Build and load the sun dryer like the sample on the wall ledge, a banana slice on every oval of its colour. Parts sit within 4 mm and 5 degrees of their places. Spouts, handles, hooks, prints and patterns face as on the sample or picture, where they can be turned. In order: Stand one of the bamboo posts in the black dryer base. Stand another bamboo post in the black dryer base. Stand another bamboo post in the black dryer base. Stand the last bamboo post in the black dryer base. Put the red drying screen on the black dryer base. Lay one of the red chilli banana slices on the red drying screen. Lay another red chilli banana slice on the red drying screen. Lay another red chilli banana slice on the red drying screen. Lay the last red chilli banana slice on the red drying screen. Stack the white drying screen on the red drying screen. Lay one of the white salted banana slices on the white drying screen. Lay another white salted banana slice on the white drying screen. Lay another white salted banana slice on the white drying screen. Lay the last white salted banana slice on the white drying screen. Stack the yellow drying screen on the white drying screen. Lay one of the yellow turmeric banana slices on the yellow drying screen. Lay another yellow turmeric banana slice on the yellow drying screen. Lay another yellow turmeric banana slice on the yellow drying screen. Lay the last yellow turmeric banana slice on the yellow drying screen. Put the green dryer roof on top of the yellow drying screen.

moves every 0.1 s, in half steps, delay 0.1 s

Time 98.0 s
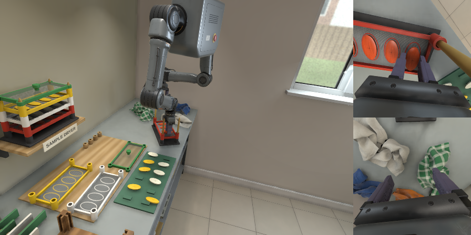C525 R482649632500600500411500455094e557587589 L504678546500600500530500405031e481586467

hold
L500500500
hold
hold
L501506502
L501512502
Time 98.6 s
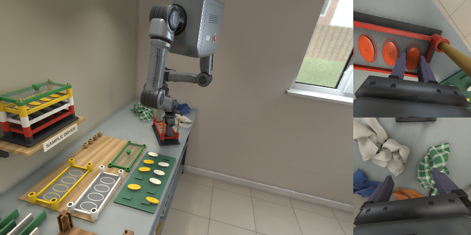C525 R482650632500600500411500455094e557587589 L504679546500600500530500405031e481586467

L500512500
L499508498500500500506
hold
hold
hold
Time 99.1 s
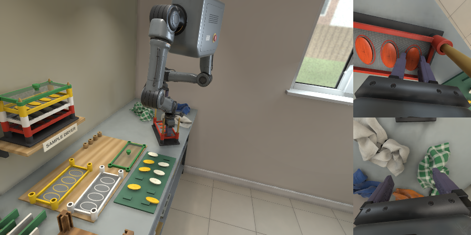C525 R482649632500600500411500455094e557587589 L504681547500600500530500405037e481586468

hold
hold
L498472501
L496438500
L488416504
L476410511498496501500
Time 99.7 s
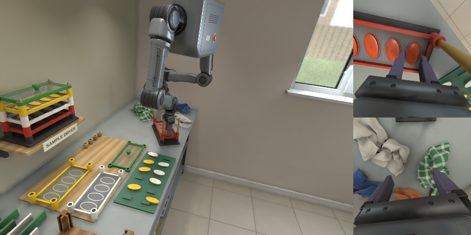C525 R482650632500600500411500455094e557587589 L503669547500600501530501405037e481585464

L444438523498488501500
L414476531499482498500
L398500517500480500500
L400508493500482500500
L409510458500482500500
